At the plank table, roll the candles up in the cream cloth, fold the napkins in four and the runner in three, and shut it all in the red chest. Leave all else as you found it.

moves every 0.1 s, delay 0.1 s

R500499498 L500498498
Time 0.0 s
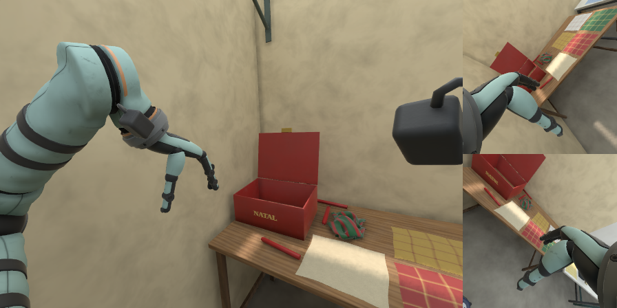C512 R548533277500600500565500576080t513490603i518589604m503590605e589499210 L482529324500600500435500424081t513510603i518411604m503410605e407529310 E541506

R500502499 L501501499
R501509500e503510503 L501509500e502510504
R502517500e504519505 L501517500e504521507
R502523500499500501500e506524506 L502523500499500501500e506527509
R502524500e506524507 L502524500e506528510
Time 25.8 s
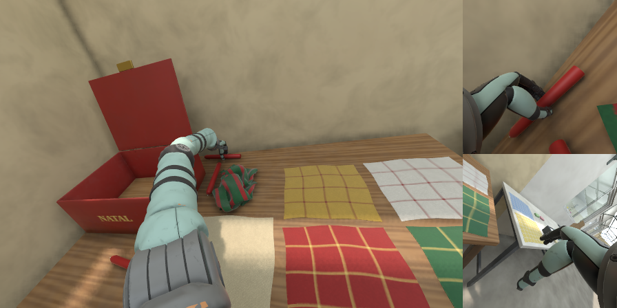C530 R623579213525596516580471552080t513490603i518589604m503590605e577570126 L465616450498599513472512405020t513479605i518447606m504446606e450555352 E569526

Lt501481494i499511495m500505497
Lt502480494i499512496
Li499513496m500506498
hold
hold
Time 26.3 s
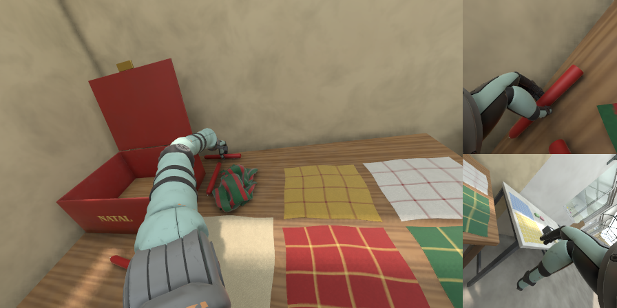C530 R623579213525596516580471552080t513490603i518589604m503590605e577570126 L465616450498599513472512405018t513478604i517448605m503446605e450555352 E569526

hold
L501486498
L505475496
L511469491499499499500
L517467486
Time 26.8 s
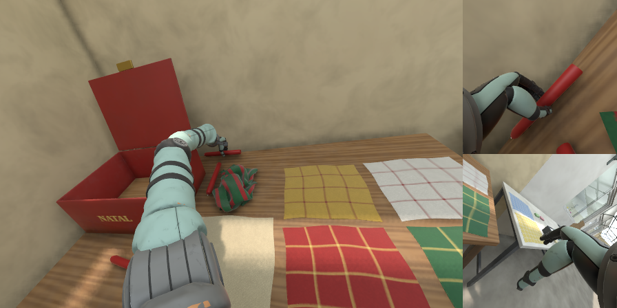C530 R623579213525596516580471552080t513490603i518589604m503590605e577570125 L468608448499599513473512405013t513475604i517450605m503448605e450546351 E569526

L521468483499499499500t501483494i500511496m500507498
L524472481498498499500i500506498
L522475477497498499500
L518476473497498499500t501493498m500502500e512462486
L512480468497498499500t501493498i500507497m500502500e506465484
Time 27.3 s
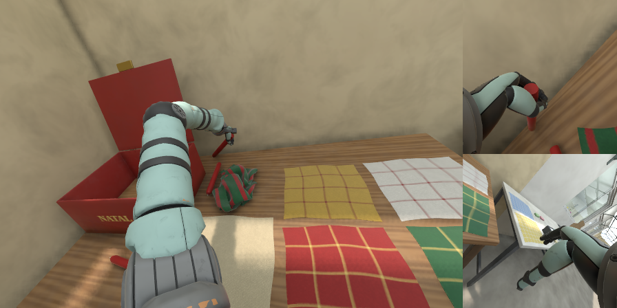C530 R623579213525596516580471552080t513490603i518589604m503590605e577570126 L480594437499599510477510403000t513464601i517456603m503454603e457523345 E569526

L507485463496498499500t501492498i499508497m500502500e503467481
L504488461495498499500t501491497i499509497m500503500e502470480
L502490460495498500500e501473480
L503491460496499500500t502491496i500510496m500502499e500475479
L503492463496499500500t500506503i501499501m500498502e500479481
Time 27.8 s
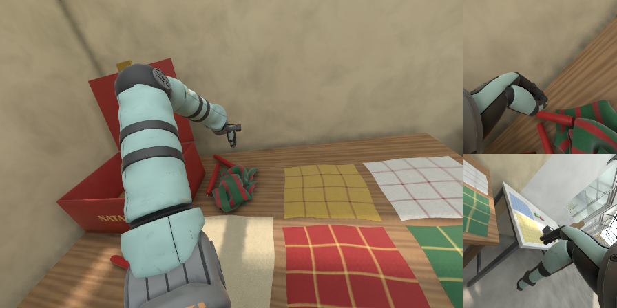C530 R623579213525596516580471552080t513490603i518589604m503590605e577570126 L483588416500600504481504402000t513463601i517457604m503457603e458505333 E569526

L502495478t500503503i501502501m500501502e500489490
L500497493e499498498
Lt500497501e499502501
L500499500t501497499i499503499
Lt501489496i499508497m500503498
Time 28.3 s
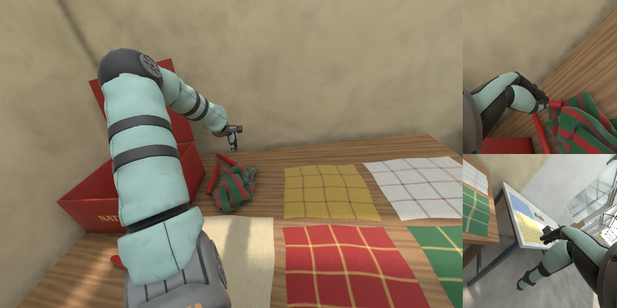C530 R623579213525596516580471552080t513490603i518589604m503590605e577570126 L483587411500600501481501402000t512466605i518457606m503458605e458502330 E569526

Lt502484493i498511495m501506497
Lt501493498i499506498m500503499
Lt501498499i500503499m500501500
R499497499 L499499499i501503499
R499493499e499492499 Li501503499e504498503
